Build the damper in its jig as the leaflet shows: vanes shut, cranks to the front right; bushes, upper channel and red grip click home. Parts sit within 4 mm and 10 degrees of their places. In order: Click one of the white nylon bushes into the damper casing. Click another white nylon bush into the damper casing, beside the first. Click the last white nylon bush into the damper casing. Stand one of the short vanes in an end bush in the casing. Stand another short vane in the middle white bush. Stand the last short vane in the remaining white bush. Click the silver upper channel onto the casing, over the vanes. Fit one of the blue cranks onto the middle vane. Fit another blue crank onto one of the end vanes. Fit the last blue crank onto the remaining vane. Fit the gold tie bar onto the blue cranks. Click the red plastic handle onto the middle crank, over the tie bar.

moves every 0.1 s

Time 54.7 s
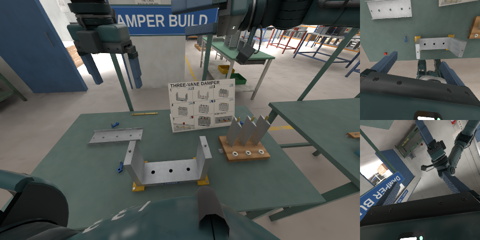C542 R502502343404507526474452417110e605504273 L459539328501600500598499481110e397497287 E511542

R527487543442530538500
R534502543441529539500
R540517540440529539500
R543532535439529539500
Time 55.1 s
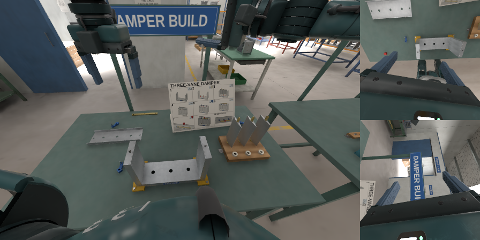C542 R515502360423497564499400495110e610507271 L459539328501600500598499481110e397497287 E511542

R544545525440530538500
R544556515442531535500
R542561504446531531500
R539562493451532527500
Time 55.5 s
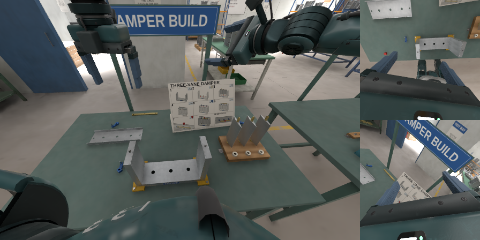C542 R533524368451528582558441555110e613510269 L459539328501600500598499481110e397497287 E511542

R536560484455532522500
R535554479460530516500
R533547475464528511500
R532540473468526507500
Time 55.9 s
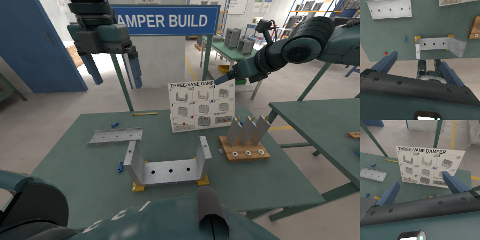C542 R548547360473566570590493542110e616513267 L459539328501600500598499481110e397497287 E511542

R530532472473524504500e504505498
R529526473477522501500e504508499
R527521474480520500500e503506499
R525516476482518498500e502503499
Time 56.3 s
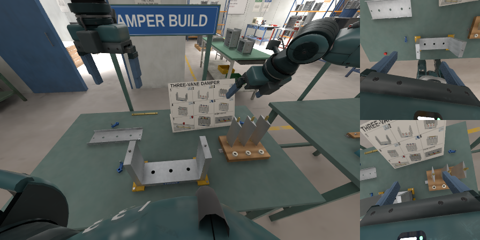C542 R560559348489586549599506510110e618515266 L459539328501600500598499481110e397497287 E511542

R521512478485515497500e502504500
R518510481487512497500e501504501
R516507484489510498500e501503500
R514505487492509498500e501502500
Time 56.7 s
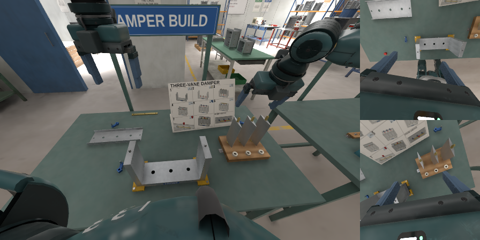C542 R568563340500595532599503490110e618517266 L459539328501600500598499481110e397497287 E511542

R510503489494507498500e501502500
R506502492496504498500
R504501496497502499500
hold
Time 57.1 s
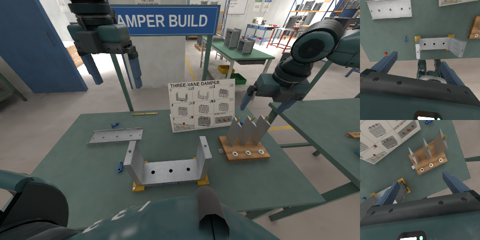C542 R571565336504597526599500483110e619517266 L459539328501600500598499481110e397497287 E511542

hold
hold
R500507500 L495501500500498500500
R500516500500500500460 L488504500500496500500
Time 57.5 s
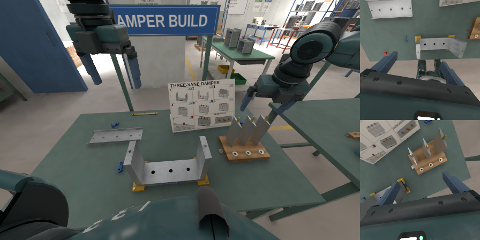C542 R571567336504597525599500483109e619518266 L458540328501600500599499483110e397497287 E511542

R500530500500500500460 L477507501500493500500
R500542501500500500460 L467510501500491500500
R500552500500500500460 L458513501500488500500
R500555500501501500460e502521505 L453514502500486500500
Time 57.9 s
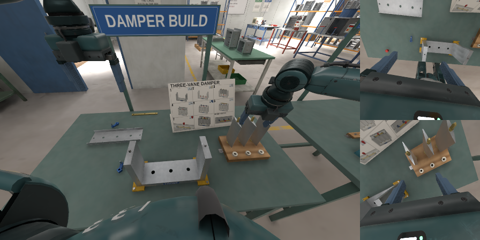C542 R572585337504597525598500483073e620525267 L443544329501600500600499498110e388505283 E511542

R500557500e500519506 L450515502499485500500
R499557500e498521508 L451515501500485500500e477533485
R499557500e497523509 L455514501500487501500
R499556500e496524509 L462511501500489501500
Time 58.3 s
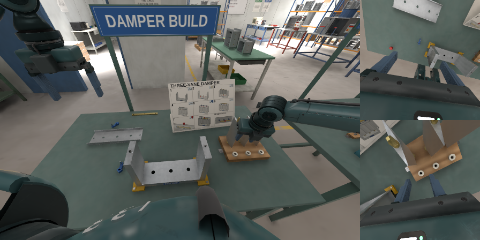C542 R572609337505596526598500482047e620534271 L424550330501600500598499518110e378518276 E511542

R500553500e495524509 L473508501500492501500
R500548499e495522508 L483505500500495500500e495513496
R500535499 L492502500500497500500
R500522500
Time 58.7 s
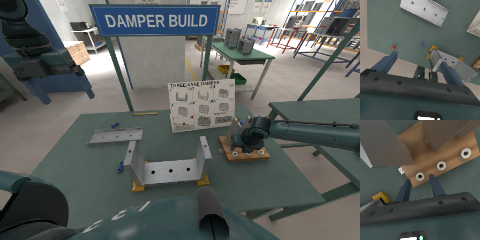C542 R571627337505596526598500482047e617543274 L417552330501600500597499525110e375524273 E511542

R500509501
hold
hold
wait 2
R500503501
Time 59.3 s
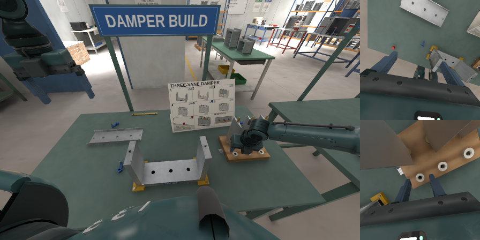C542 R572629337505596526598500482047e617544274 L417552330501600500597499525110e375523273 E511542

R499508502501500501500
R499513502
R500515501
R500514501
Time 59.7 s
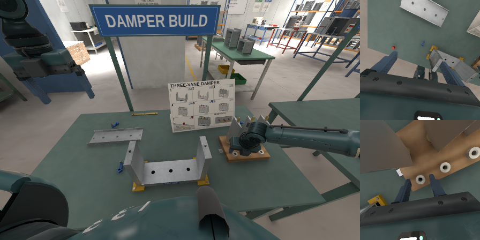C542 R571633338504596527598501482047e616547275 L417552330501600500597499525110e375523273 E511542

R500511500
hold
R500501500
hold
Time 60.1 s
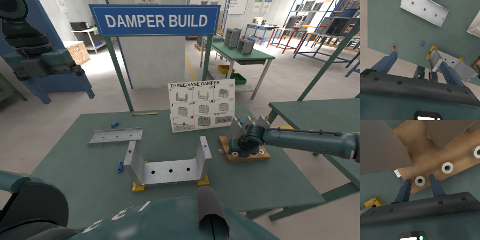C542 R571636338504596527598501482047e616548275 L417552330501600500597499525110e375523273 E511542

R500500500500500500460
R500500500500500500460
R500500500500500500460
hold
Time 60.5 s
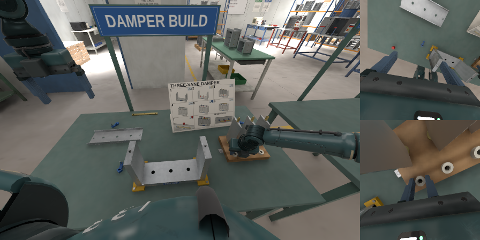C542 R571636338504596527598501482024e616548275 L417552330501600500597499525110e375523273 E511542

hold
hold
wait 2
R500494500
R499486500500501500500
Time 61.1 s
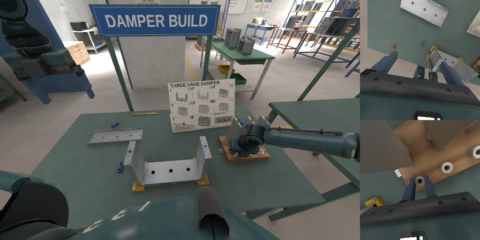C542 R571635338504596527598501482023e616548275 L417552330501600500597499525110e375523273 E511542

R492474498500506500500e500484502
R483464495500511500500
R476457493499514500500
R472454492499516500500
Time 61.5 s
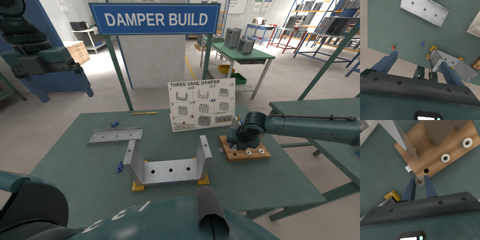C542 R564618335508596526594501466023e615540277 L417551330501600500597499525110e375523273 E511542

R471455491500518500500
R470456491500518500500
R468456491500517500500e479475516
R467456491500517500500
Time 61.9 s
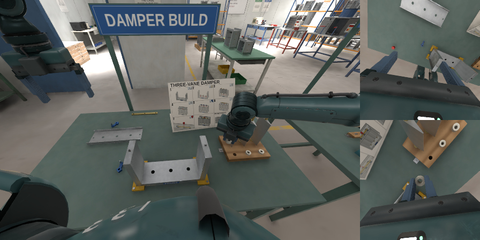C542 R550599331514596523582501443023e608532282 L417551330501600500597499525110e375523273 E511542

R465459490500518500500
R462464490499518500500
R457469490499517500500
R453477489500517500500
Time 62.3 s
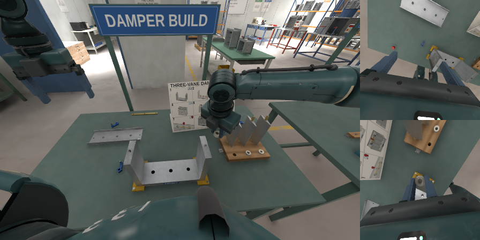C542 R533585327519597517565500424023e595524290 L417552330501600500597499525110e375523273 E511542

R450492488500518500500e454491519
R450508488500518500500
R456524489500518500500
R464537490501517501500
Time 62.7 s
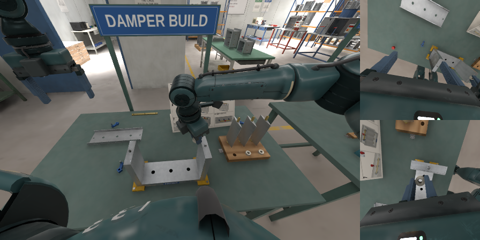C542 R514590322524597511543500410023e575524298 L417552330501600500597499525110e375523273 E511542

R477547491501513501500
R488552493500508501500
R498555494500504501500e493528504
R503555495e497526502
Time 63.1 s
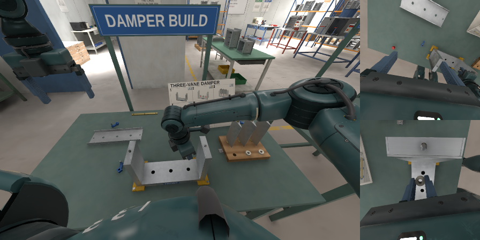C542 R509612319524597509533501406023e567536301 L417552330501600500597499525110e375523273 E511542

R504551495
R503545497
R502533498
R501521499
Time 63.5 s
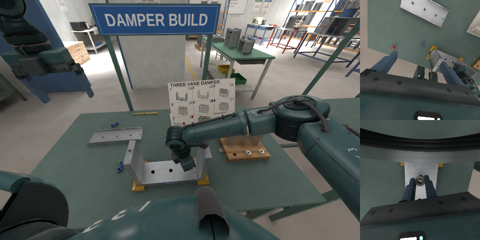C542 R510629318524597509533501406023e566545301 L417551330501600500597499525110e375523273 E511542

R500510500
hold
hold
hold
R500504500
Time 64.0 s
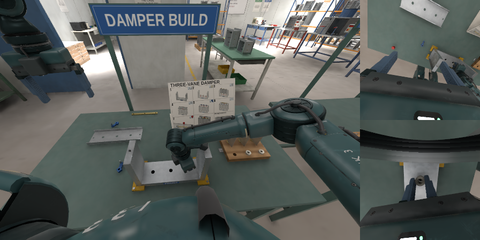C542 R510630318524597509533501406023e565547301 L417551330501600500597499525110e375523273 E511542

R500509500
R500513500
R500512500
R500507501
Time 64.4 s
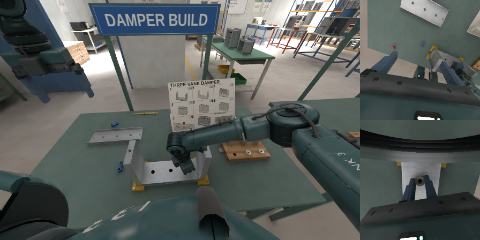C542 R510635318524597509533501406023e565550301 L417551330501600500597499525110e375523273 E511542

hold
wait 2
R501504500
R501508500e497500500
R501512500e498505499
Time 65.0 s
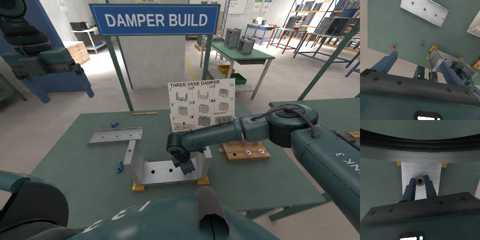C542 R510636318524597510533501406023e564550301 L417551330501600500597499525110e375523274 E511542

R501515500e498508499
R501515500
hold
hold
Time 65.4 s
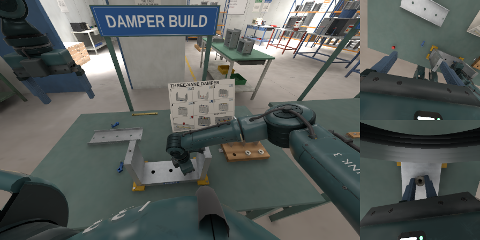C542 R511636319525596510533501406023e563551302 L417552330501600500597499525110e375523274 E511542

R501511500
R500506500
R500502500
R499498500
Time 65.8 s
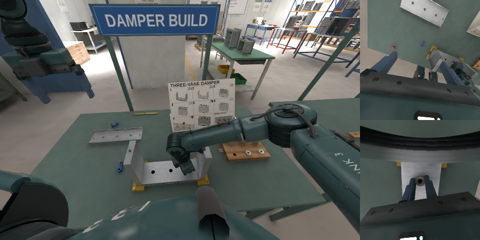C542 R511636318524597509533501406023e564550301 L417551330501600500597499525110e375523273 E511542

hold
R499497500
L500500500
hold
R499498500500499501517
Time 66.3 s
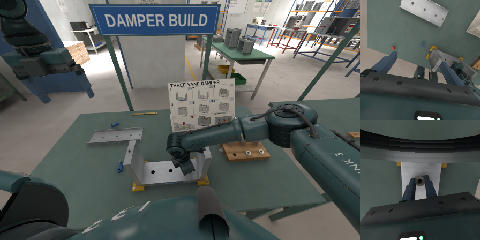C542 R510636318524597509533501406024e564550301 L417551330501600500597499525110e375523273 E511542

R499499500
R500501499500500500500
hold
hold
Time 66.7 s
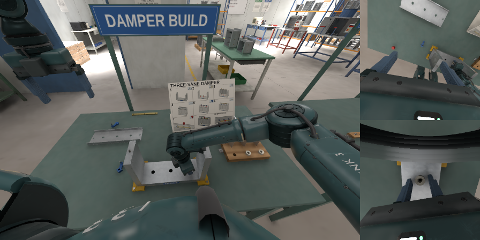C542 R510636318524597510533501406040e564550301 L417552330501600500597499525110e375523273 E511542

hold
R501494500
R500485500
R498472500
R497460500500499500506e504476501
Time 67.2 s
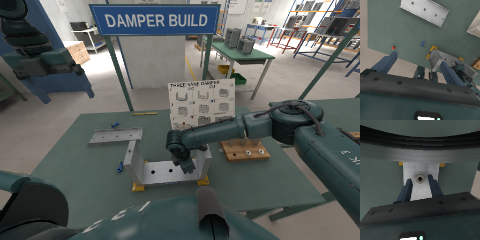C542 R510630318524597510533501406040e565547301 L417552330501600500597499525110e375523273 E511542

R495451500500495500500e503468501 Le500498499
R494446500500490500500
R496445499500487499500
R501444500500486499500
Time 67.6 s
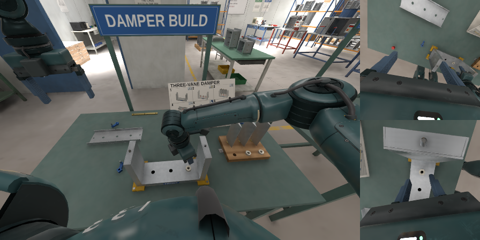C542 R508608317522597513545501411046e568534301 L417552330501600500597499525110e375523273 E511542

R513449500500486499500
R525454501499486500500e532470488
R538463501499486500500e542476484
R546473502500486499500
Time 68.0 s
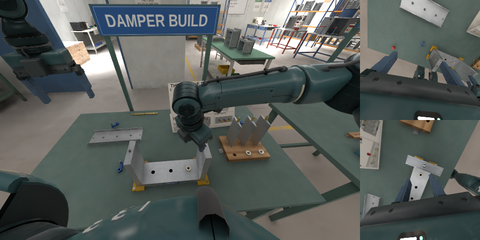C542 R517588317519597517563501422046e580522296 L417552330501600500597499525110e375523273 E511542

R551488505500486499500
R553500508500486500500
R553511510499486500500
R550518512499486499500
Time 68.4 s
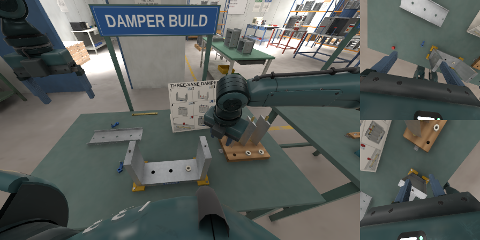C542 R539587321515597521577502437046e602523286 L417552330501600500597499525110e375523273 E511542

R547524514500486499500e534513475
R545529515500486500500
R543531516500486500500
R541533516500486500500
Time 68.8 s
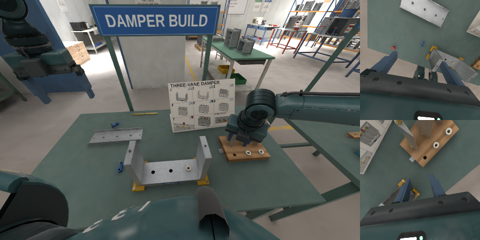C542 R559598327511596524589501454046e616530275 L417552330501600500597499525110e375523273 E511542

R540534516500486499500
R540535516500486500500
R539536516500486500500
R539536516501486500500e508513489
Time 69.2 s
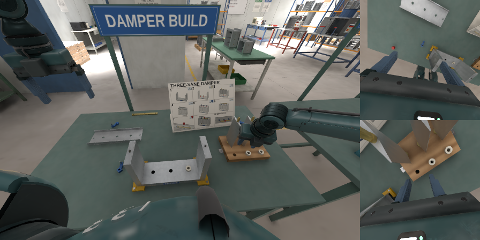C542 R576613334506596526596501472046e622538268 L417552330501600500597499525110e375523273 E511542

R535535514501490500500
R530532512501495500500
R518525507
R508517503
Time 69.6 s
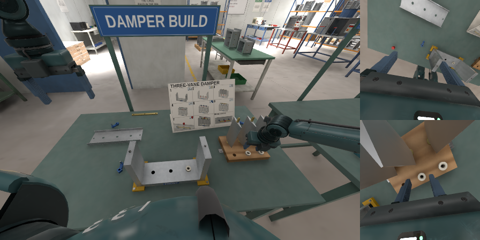C542 R589627339504596527598501482046e623544266 L417552330501600500597499525110e375523273 E511542

R501509501
hold
hold
hold
R500503500
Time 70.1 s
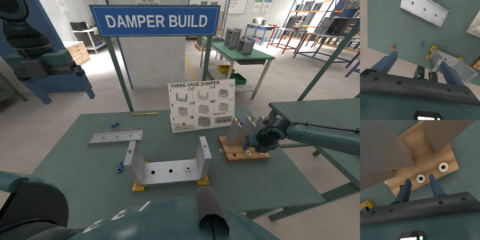C542 R589629339504596527598501482046e623545266 L417552330501600500597499525110e375523273 E511542

R500508500
R500513500499500500500
R500515500
R500514500
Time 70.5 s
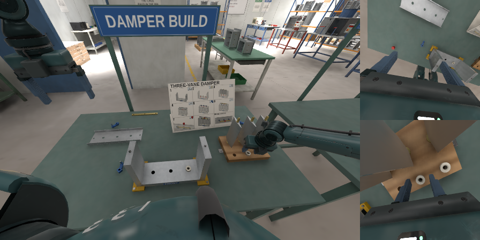C542 R589634339504596526598501482046e622547267 L417552330501600500597499525110e375523273 E511542

R500510500
R499506500
R500502500
hold
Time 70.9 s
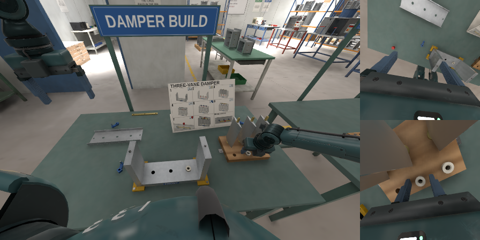C542 R589637339504596526598501482046e622549268 L417552330501600500597499525110e375523273 E511542

R500499500500500500460
R500500500500500500460
R500500500500500500460
hold
hold
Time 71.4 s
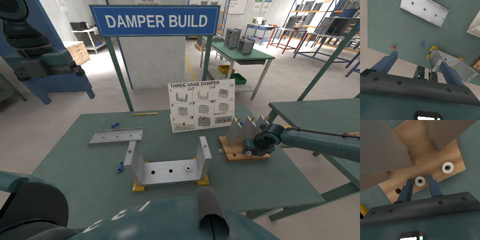C542 R589637339504596526598501482034e622549268 L417552330501600500597499525110e375523273 E511542

R500500500500500500462
hold
hold
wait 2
R500494500
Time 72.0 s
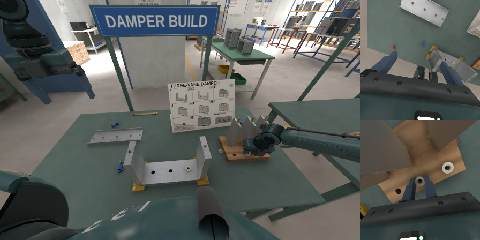C542 R589637339504596527598501482023e622549268 L417552330501600500597499525110e375523273 E511542

R498486499
R491475496500501500500e502486499
R482467491500502500500
R474462487500502500500
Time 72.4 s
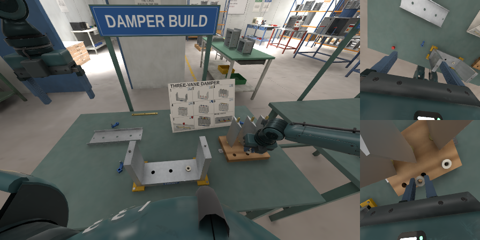C542 R585627337505596527598501480023e623544267 L417552330501600500597499525110e375523273 E511542

R469460484500502500500
R466461483500503500500
R464462484499503500500e493481509
R462463486499503500500
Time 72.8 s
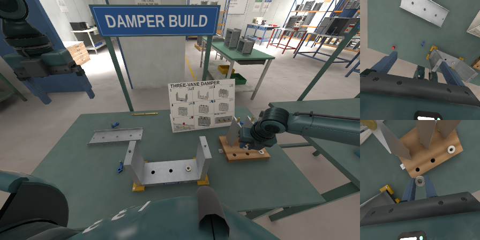C542 R571610330506596527597501477023e622537268 L417552330501600500597499525110e375523273 E511542

R461464487499503500500
R459466488500503500500
R457468490500503500500
R456470492500503500500e473480524
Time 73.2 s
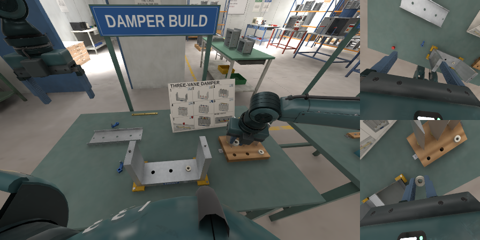C542 R554596325507596526596501472023e615530276 L417552330501600500597499525110e375523273 E511542

R455471493500503500500
R453473493500502500500
R451477494500502500500
R449486495500503500500
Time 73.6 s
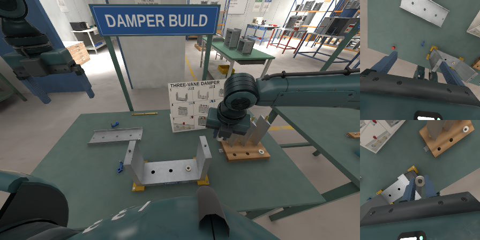C542 R534584322508596526595500469023e601522286 L417552330501600500597499525110e375523273 E511542

R447496495500503501500e454492524
R449511494500503501500e453499522
R453523494500503501500
R460535495
